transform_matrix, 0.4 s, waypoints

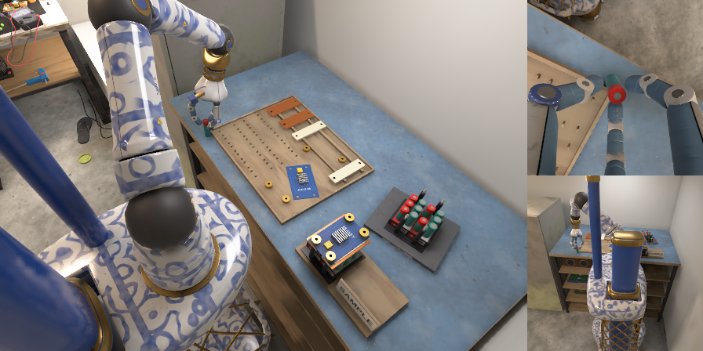R 338 366 908, -28 0 -96, 9 100 -2, 27, tips 0 -23 147, 18 10 147, -18 11 147. Base. Camera 16 -317 1597, 38 48 -79, 79 -61 2
matrix: -0.956 0.086 -0.279 0.338 0.089 0.996 0.003 0.366 0.278 -0.022 -0.960 0.908; gripper: 0.027; thumb: 0.000 -0.023 0.147; index: 0.018 0.010 0.147; middle: -0.018 0.011 0.147
base: 0.000 0.000 0.000

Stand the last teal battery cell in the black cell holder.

matrix: -0.996 0.083 -0.010 0.335 0.083 0.997 -0.001 0.364 0.010 -0.001 -1.000 0.915; gripper: 0.018; thumb: 0.000 -0.017 0.147; index: 0.014 0.008 0.147; middle: -0.014 0.008 0.147
